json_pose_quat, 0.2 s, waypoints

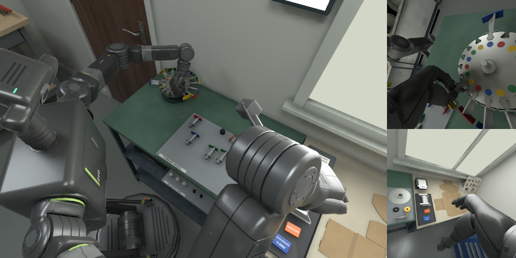R 501 -286 541, 0 0 -100, 100 0 0, 96, tips 15 -12 123, 21 106 124, 4 106 125, -13 107 122, -28 104 102. L 418 470 105, 30 -13 -95, 92 28 26, 1, tips 15 -38 124, 23 -54 125, 7 -53 125, -10 -43 56, -22 -41 51. Base. Camera 299 -385 943, 12 58 -80, 98 -22 -1
{"right": {"position": [0.501, -0.286, 0.541], "rotation": [0.001, 0.707, 0.707, 0.000], "gripper": 0.096, "thumb": [0.015, -0.012, 0.123], "index": [0.021, 0.106, 0.124], "middle": [0.004, 0.106, 0.125], "ring": [-0.013, 0.107, 0.122], "little": [-0.028, 0.104, 0.102]}, "left": {"position": [0.418, 0.470, 0.105], "rotation": [0.160, 0.598, 0.784, 0.042], "gripper": 0.001, "thumb": [0.015, -0.038, 0.124], "index": [0.023, -0.054, 0.125], "middle": [0.007, -0.053, 0.125], "ring": [-0.010, -0.043, 0.056], "little": [-0.022, -0.041, 0.051]}, "base": [0.000, 0.000, 0.000]}

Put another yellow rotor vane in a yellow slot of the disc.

{"right": {"position": [0.502, -0.286, 0.541], "rotation": [0.000, 0.707, 0.707, 0.000]}, "left": {"position": [0.419, 0.468, 0.105], "gripper": 0.000, "thumb": [0.015, -0.054, 0.118], "index": [0.022, -0.048, 0.123], "middle": [0.006, -0.044, 0.121], "ring": [-0.010, -0.044, 0.056], "little": [-0.021, -0.041, 0.051]}}
